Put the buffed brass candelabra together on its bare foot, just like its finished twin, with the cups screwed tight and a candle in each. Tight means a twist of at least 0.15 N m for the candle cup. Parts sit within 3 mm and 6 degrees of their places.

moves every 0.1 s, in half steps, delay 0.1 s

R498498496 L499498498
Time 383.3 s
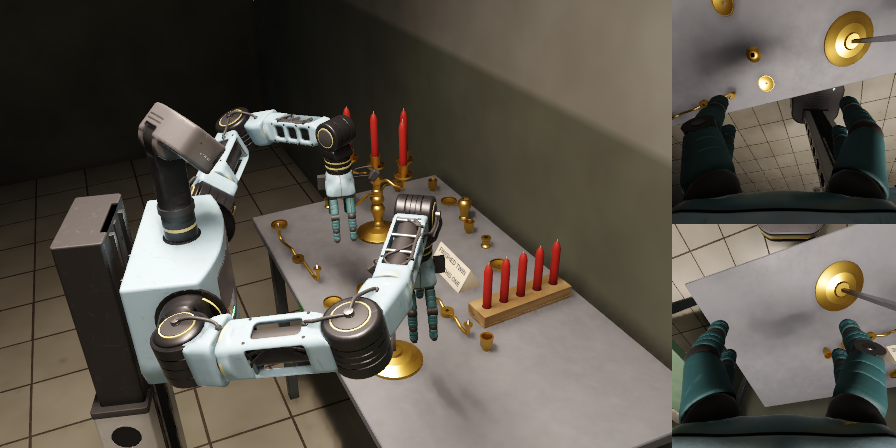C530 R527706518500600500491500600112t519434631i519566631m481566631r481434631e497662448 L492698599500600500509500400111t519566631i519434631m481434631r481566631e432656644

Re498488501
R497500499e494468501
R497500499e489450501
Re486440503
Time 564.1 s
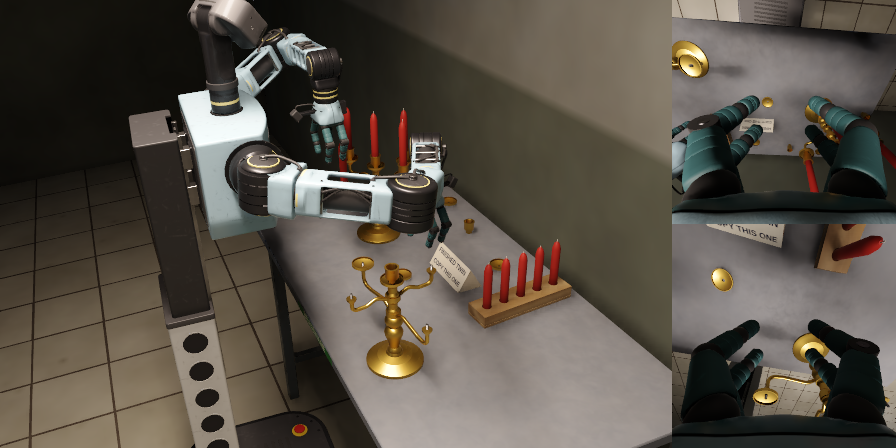C530 R539715606499600499556500417050t519467631i519533631m481533631r481467631e525651531 L487673642500600500460500592050t519533631i519467631m481467631r481533631e455626711

R465590622
R465592620
R468598616504498498500
R468606609
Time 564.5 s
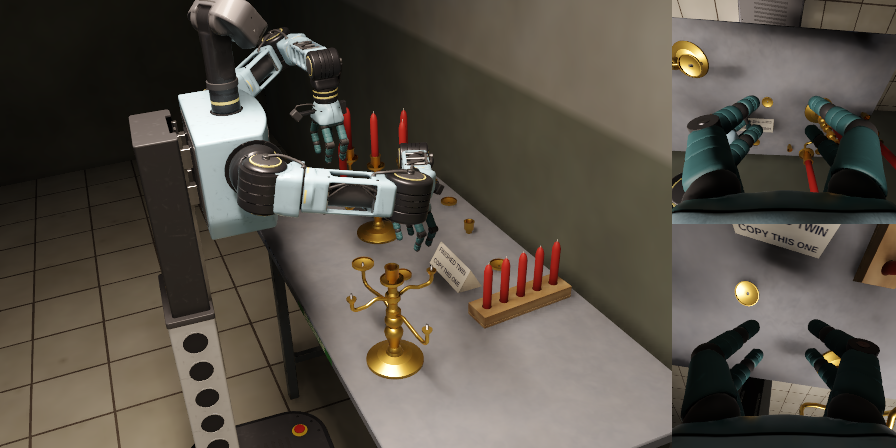C530 R534729625499600499557500418050t519467631i519533631m481533631r481467631e523658551 L487673642500600500460500592050t519533631i519467631m481467631r481533631e455626711

R472614595
R475618580503498496500
R482606555e448548579
R490586531
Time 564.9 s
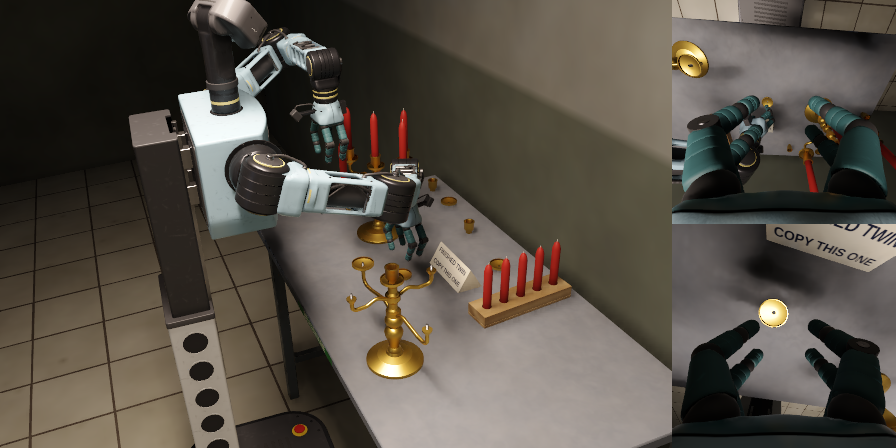C530 R530746638499600499558500418050t519467631i519533631m481533631r481467631e515668567 L487673642500600500460500592050t519533631i519467631m481467631r481533631e455626711

R495554512
hold
R499510498
hold
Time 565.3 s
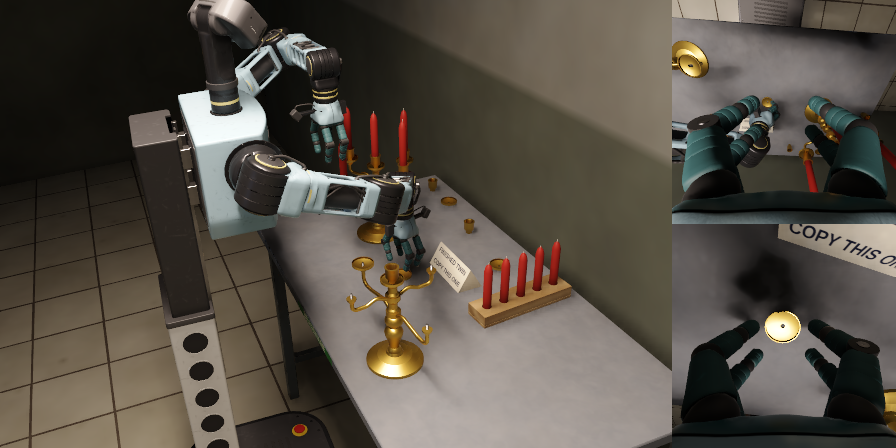C530 R530753640500600500558500418050t519467631i519533631m481533631r481467631e512670570 L487673642500600500460500592050t519533631i519467631m481467631r481533631e455626711

hold
hold
hold
R499512498
R499526498
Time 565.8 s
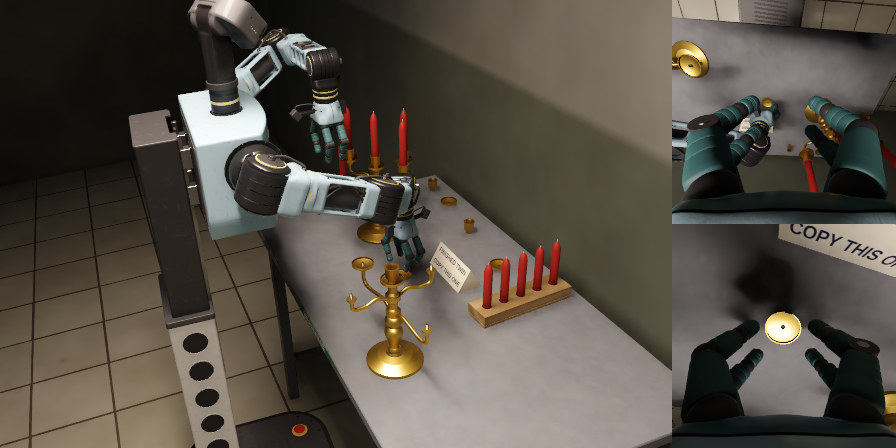C530 R530753640500600500558500418050t519467631i519533631m481533631r481467631e512671570 L487673642500600500460500592050t519533631i519467631m481467631r481533631e455626711

R499544498
R497552499
R496550497
R496540497
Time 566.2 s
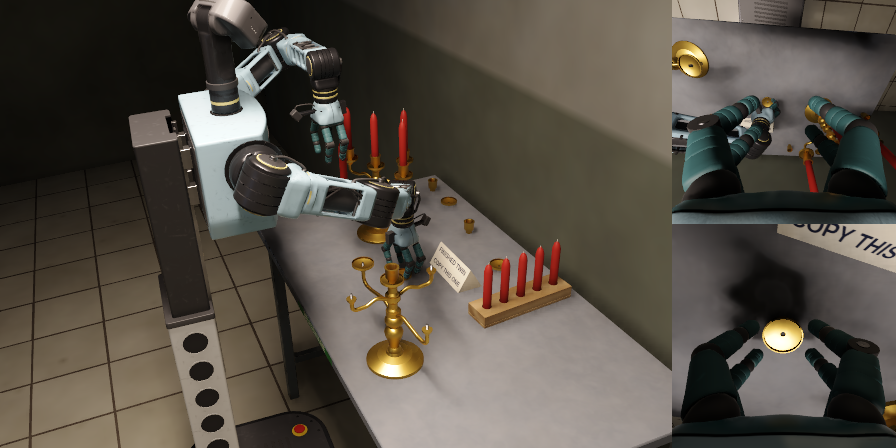C530 R529761640500600500558500418050t519467631i519533631m481533631r481467631e508674574 L487673642500600500460500592050t519533631i519467631m481467631r481533631e455626711

R498524496
hold
hold
hold
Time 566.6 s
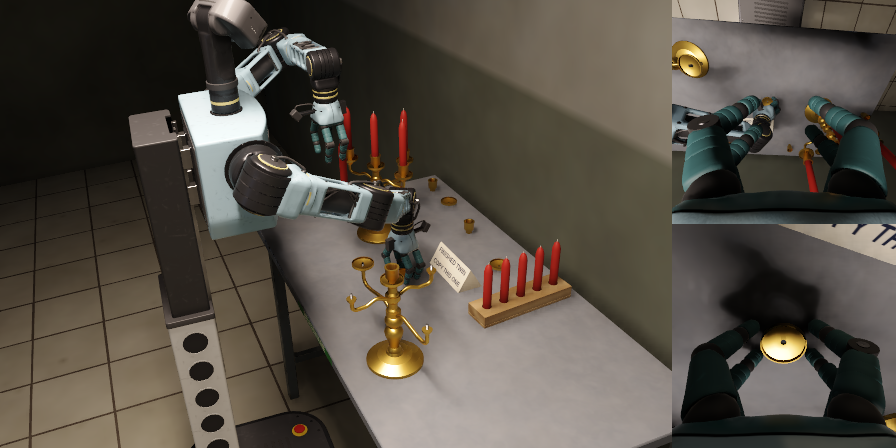C530 R529764640500600500558500418050t519467631i519533631m481533631r481467631e506676575 L487673642500600500460500592050t519533631i519467631m481467631r481533631e455626711

R498500496
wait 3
Rt500505500i500495500m500495500r500505500
hold
Rt500505500i500495500m500495500r500505500
Rt500505500i500495500m500495500r500505500
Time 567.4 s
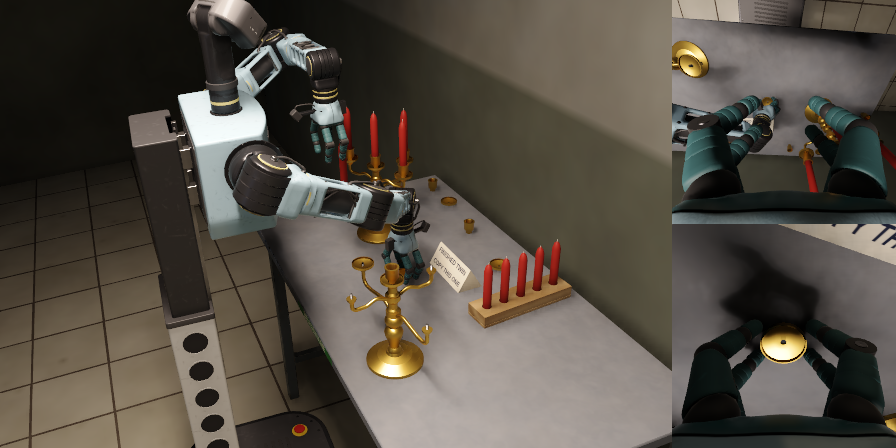C530 R529764640500600500558500418042t519471631i519529631m481530631r481471631e507676575 L486673642500600500460500592050t519533631i519467631m481467631r481533631e455626711

Rt500505500i500495500m500495500r500505500
Rt500505500i500495500m500495500r500505500
Rt500505500i500498500m500498500r500501500
Rt500503499i500494499m500494499r500506499
Rt500508497i500486496m500486496r500514496
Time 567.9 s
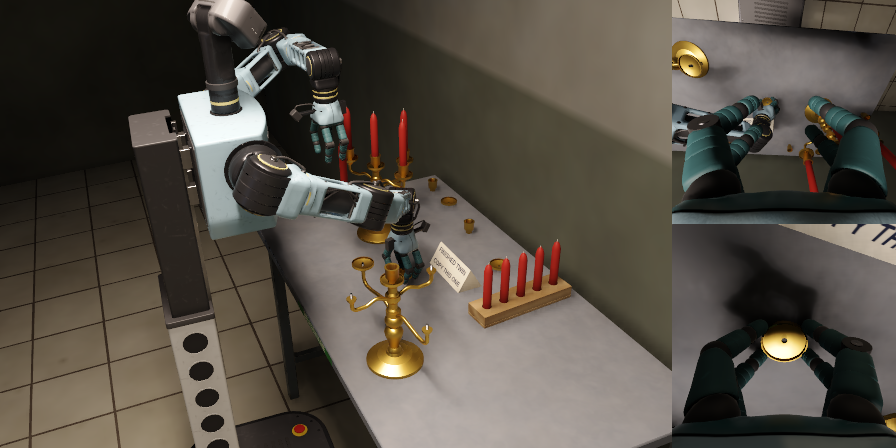C530 R529764640500600500558500418034t519476631i519526632m481528632r481473631e507676575 L486673642500600500460500592050t519533631i519467631m481467631r481533631e455626711

Rt500512496i500479493m500479493r500521493
R498490496t500512496i500479493m500479493
R499472494
R502444483
R505414463501502502500e559456438
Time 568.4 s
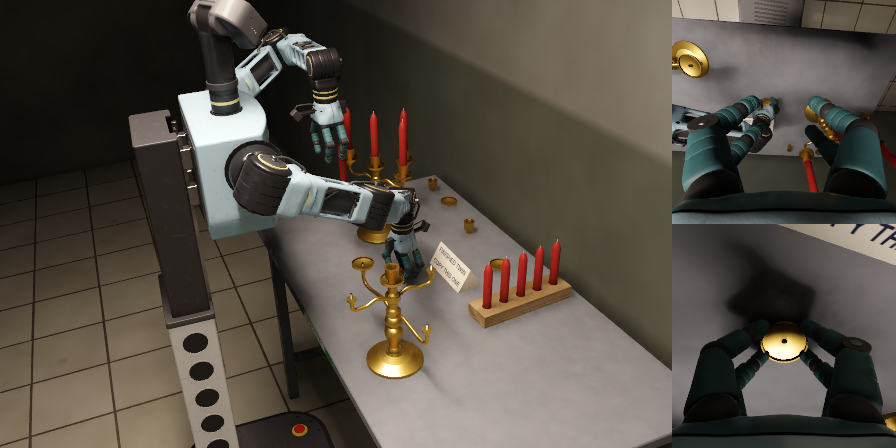C530 R529762640500600500558500418030t519478630i519524631m481526631r481475631e509675572 L487673642500600500460500592050t519533631i519467631m481467631r481533631e455626711

R508394441501504502500
R511384421501506502500
R512384406499508503500
R514384397
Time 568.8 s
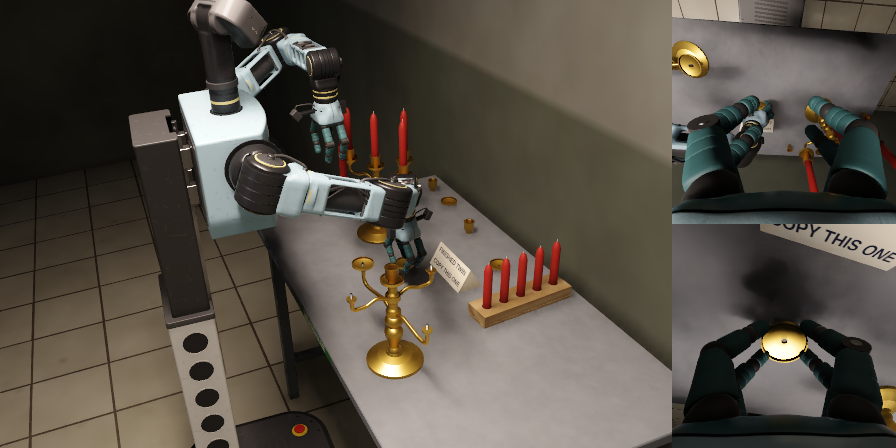C530 R531747632501600501556500417030t519478630i519524631m481526631r481475631e519666557 L487673642500600500460500592050t519533631i519467631m481467631r481533631e455626711

R514388392498508501500e537442384
R514388389498506501500e527438387
R514390389498508501500
R514390389
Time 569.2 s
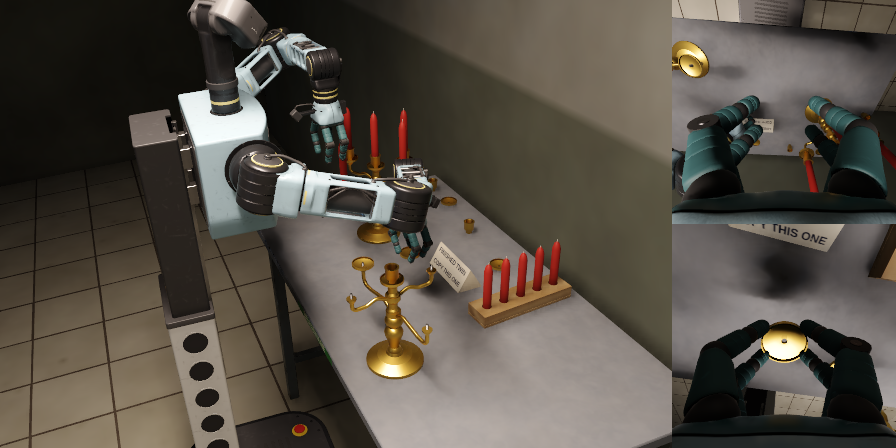C530 R533730616501600501553500415030t519478630i519524631m481526631r481475631e525657539 L487673642500600500460500592050t519533631i519467631m481467631r481533631e455626711

R514392389497508504500
R514392389
R514392389496508502500
R514392389498508501500
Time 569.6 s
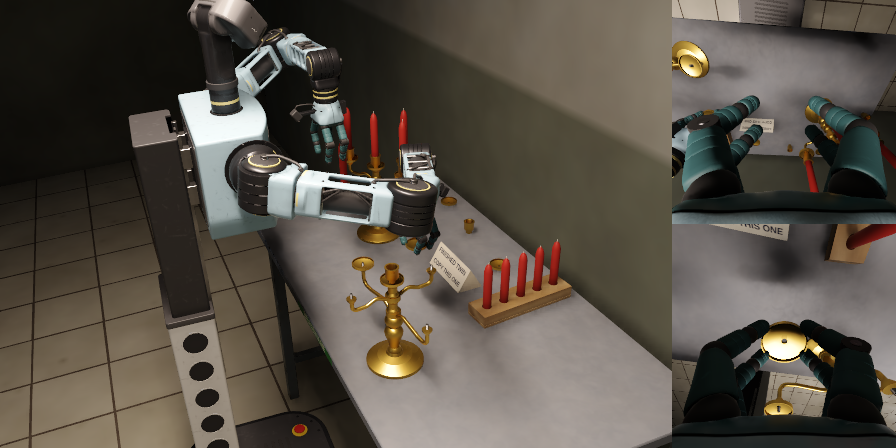C530 R536714599500600501550501413030t519478630i519524631m481526631r481475631e523649521 L487673642500600500460500592050t519533631i519467631m481467631r481533631e455626711

R514394389498508501500e467450402
R515394387498506501500
R514408389498506501500
R513426395498506501500
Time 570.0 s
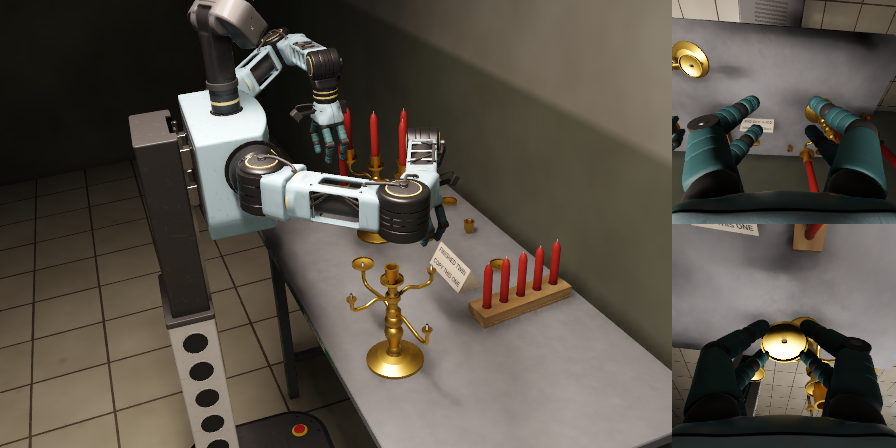C530 R539698582501600501547500412030t519478630i519524631m481526631r481475631e517642506 L487673642500600500460500592050t519533631i519467631m481467631r481533631e455626711

R511458412
R506490437
R505510463498502501500
hold
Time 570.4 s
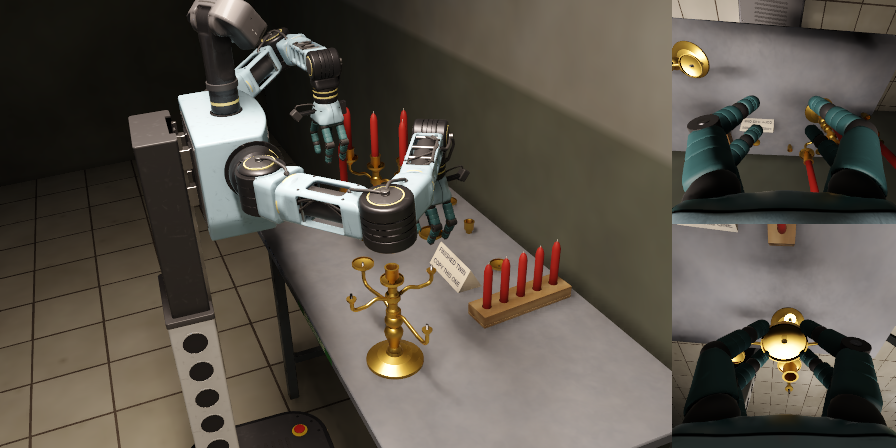C530 R540692570501600501545501411030t519478630i519524631m481526631r481475631e512642498 L487672641500600500460500592050t519533631i519467631m481467631r481533631e455626711

R499506494498502501500
hold
hold
hold
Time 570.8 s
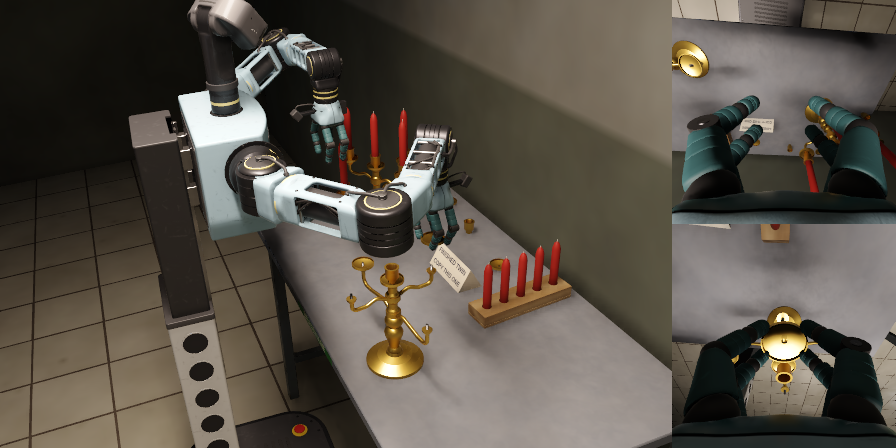C530 R541693568500600500544500410030t519478630i519524631m481526631r481475631e511642497 L487673642500600500460500592050t519533631i519467631m481467631r481533631e455626711

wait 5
R498498501
hold
hold
R496512502
R495526503
R495542503
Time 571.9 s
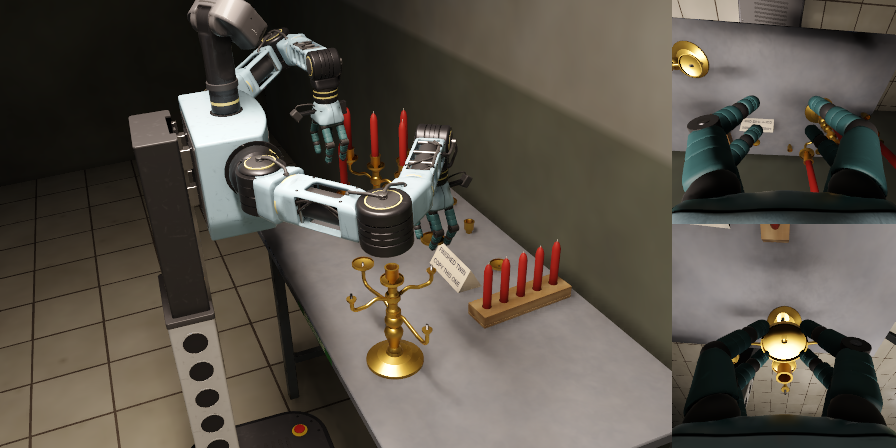C530 R541694568500600500544500410030t519478630i519524631m481526631r481475631e512642497 L487673642500600500460500592050t519533631i519467631m481467631r481533631e455626711

R495552503498500501500
R495554503
R496554500
R496546500
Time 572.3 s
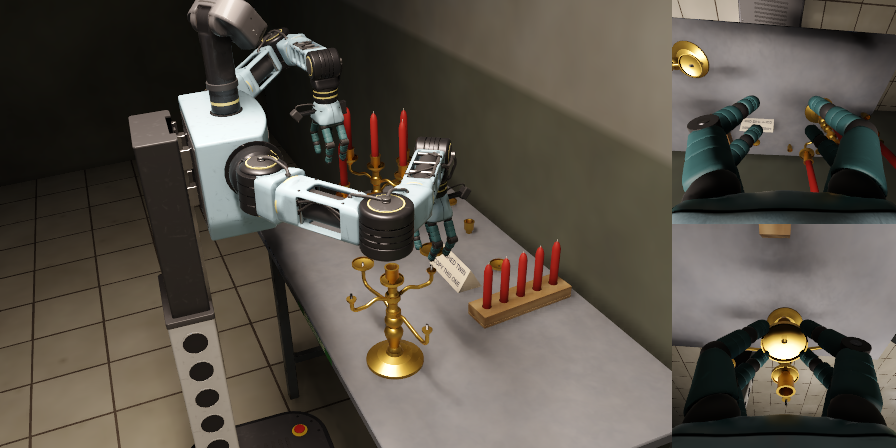C530 R540703569499600499544499410030t519478630i519524631m481526631r481475631e512645498 L487673642500600500460500592050t519533631i519467631m481467631r481533631e455626711

R497538499
R496526502
R497516504
R496508502
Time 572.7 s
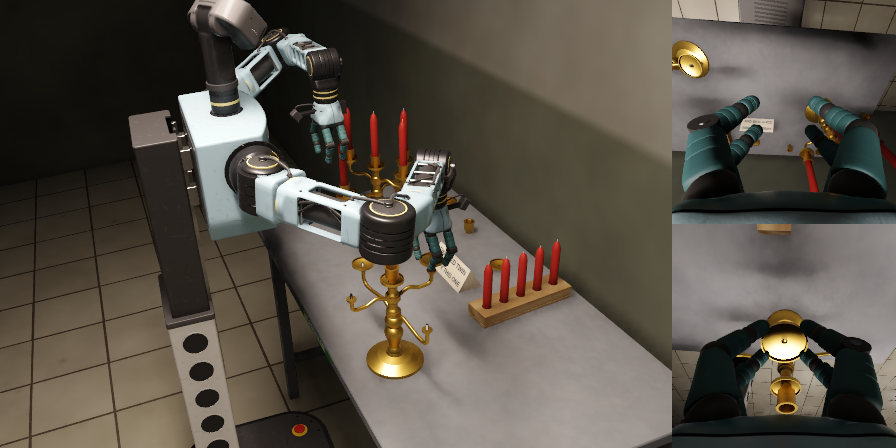C530 R540708569499600499544499410030t519478630i519524631m481526631r481475631e512647498 L487673642500600500460500592050t519533631i519467631m481467631r481533631e455626711

R496502500
R495500496
R497500495
R501500497
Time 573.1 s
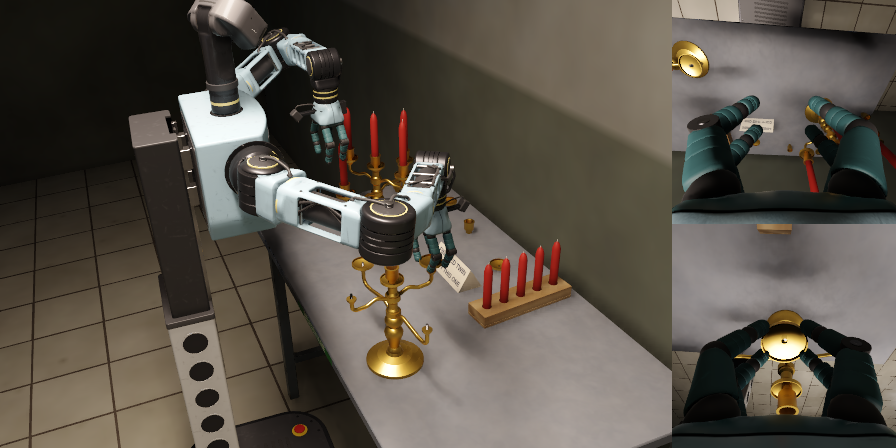C530 R540708569499600499544499410030t519478630i519524631m481526631r481475631e512647498 L487673642500600500460500592050t519533631i519467631m481467631r481533631e455626711

R503500501
R502500504
R500502504
R496504502t499510498i501480493m501480494r501520494
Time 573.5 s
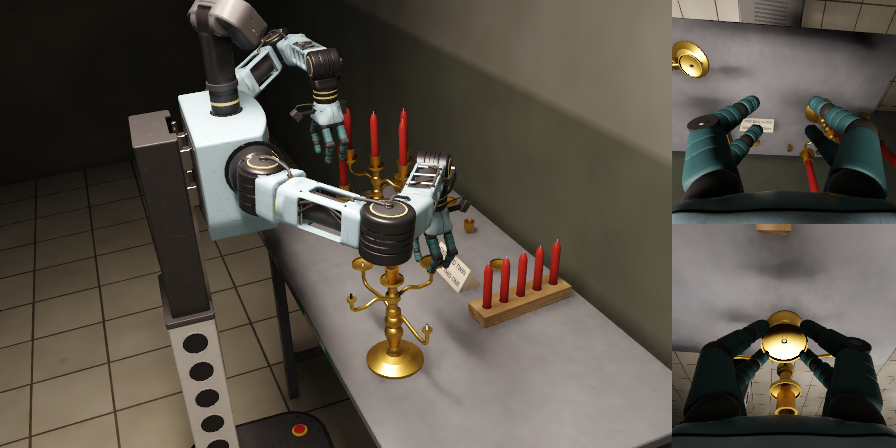C530 R540708569499600499544499410030t519478630i519524631m481526631r481475631e512647498 L487673642500600500460500592050t519533631i519467631m481467631r481533631e455626711

R496510500
R497514499
R497516499e501500502
Re501498502
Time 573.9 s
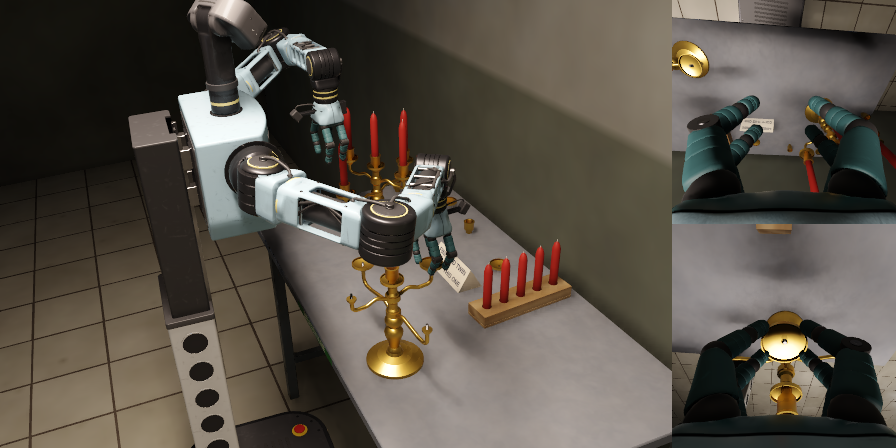C530 R540710569499600499544500410031t519477631i519524631m481525631r481475631e512648498 L487673642500600500460500592050t519533631i519467631m481467631r481533631e455626711

hold
hold
R497500499
hold
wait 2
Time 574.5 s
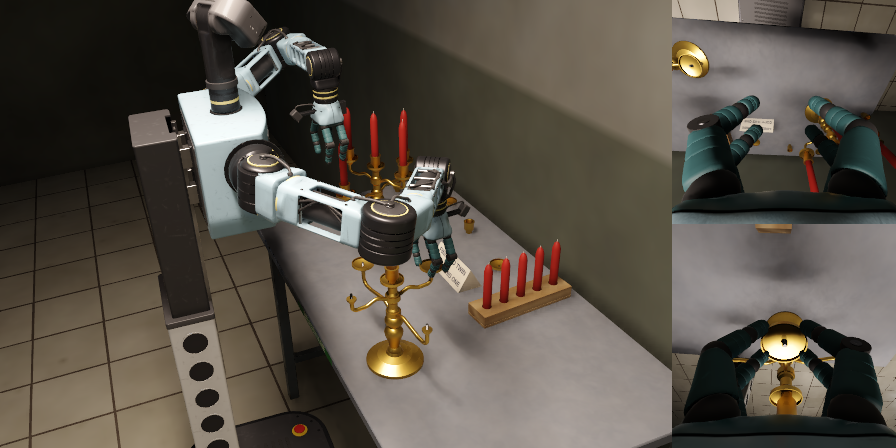C530 R540711569499600499544500410032t519476631i519525631m481526631r481474631e512647498 L487673642500600500460500592050t519533631i519467631m481467631r481533631e455626711

Rt500508498i501485496m501485496r501515496
Rt500503499i500495499m500495499r500505499
Rt500499500i500501500m500501500r500499500
Rt500497500i500503500m500503500r500497500
Rt500495500i500505500m500505500r500495500
Rt500490500i500508500m500508500r500492500
Rt500492500i500506500m500506500r500495500
Rt500496500m500502500r500498500
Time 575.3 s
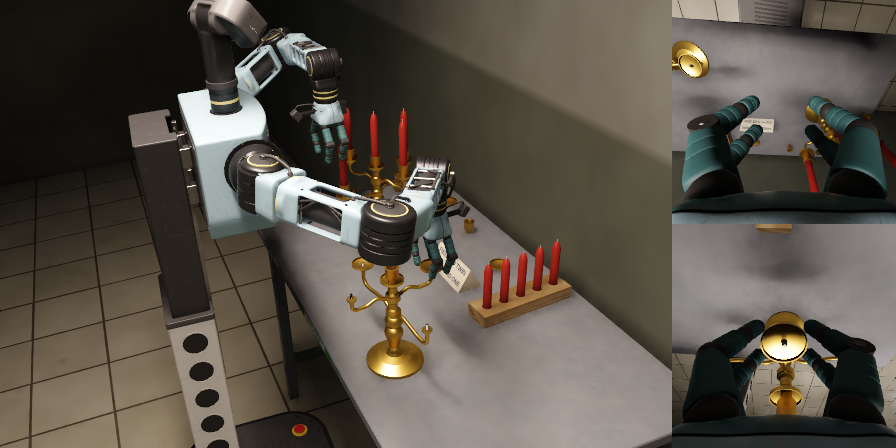C530 R540711569499600499544500410046t519469631i519531631m481532631r481468631e512647498 L487673642500600500460500592050t519533631i519467631m481467631r481533631e455626711

hold
hold
R497496499 L504490511500496500500t500489500i500511500m500511500r500489500
R497494499 L511480528500490500500t500497500i500505500m500505500r500495500
R498490501 L526470559500480500500t500497500
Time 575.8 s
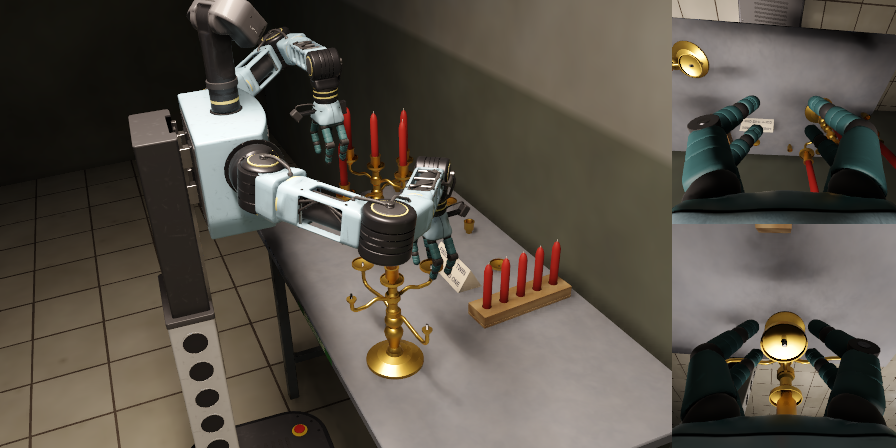C530 R540711569499600499544500410050t519467631i519533631m481533631r481467631e512647498 L487672642500600500460500592040t519528631i519471631m481471631r481529631e454626711

R498488501 L539466588500472500500t500495500i500505500m500505500r500495500
R498484501 L551466613500466500500t500495500
R498480501 L558468626502462499500t500495500r500495500
R498476501 L560472634502460499500t500496499i500506499m500506499r500494499
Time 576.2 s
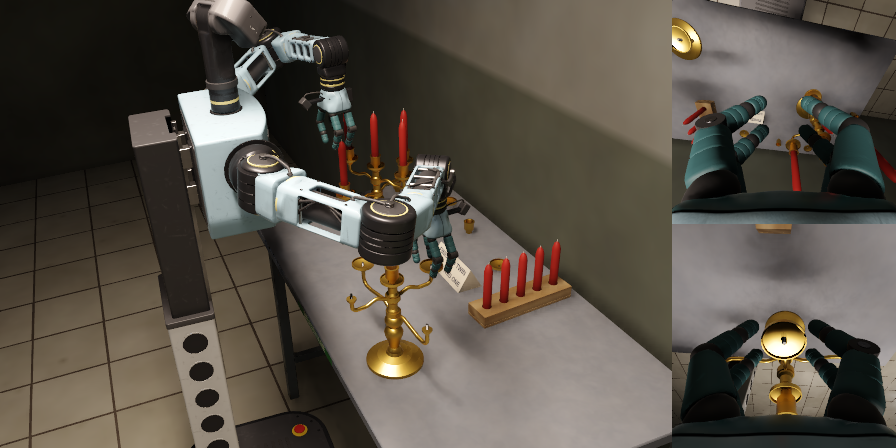C530 R540709569499600499544500410050t519467631i519533631m481533631r481467631e512647498 L493667655500600499447500585031t519523631i519476631m481476631r481524631e447628715

R497472499 L561474635502460499500t500491497i500513496m500513496r500487496
R499470498 L562476637502460499500t500501500i500500501m500500501r500501500
R500468496 L563476639502460499500t500503501i500497501m500496501r500504501
R502468495 L561478640502460499500i500494502
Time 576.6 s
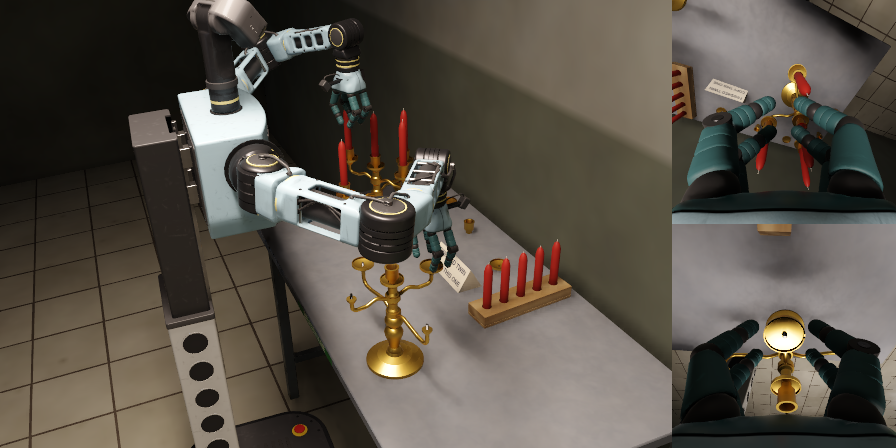C530 R540705569500600499544500410050t519467631i519533631m481533631r481467631e512645498 L503663676500600499431501572021t519519630i519482630m481483630r481518630e442630717

R504468491 L559482641504458498500e505496497
R506470490 L553484642504458498500e509492495
R509472488 L547488643504458500500
R510476485 L538492648504460500500
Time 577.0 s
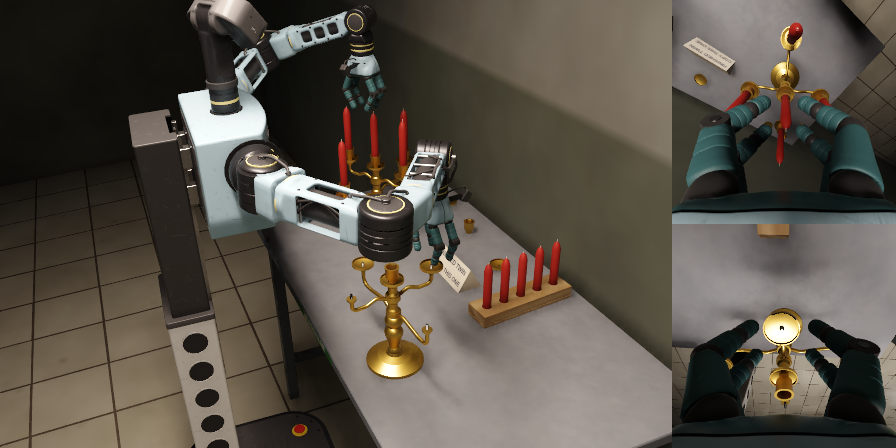C530 R541701568500600499544499410050t519467631i519533631m481533631r481467631e511644497 L512660697500600498417500556027t519522631i519478631m481478631r481522631e442629717

R512480484 L529498648504460498500
R514484481 L514506650504460498500
R515486478 L498516650504458498500
R517488477 L473528642504458500500
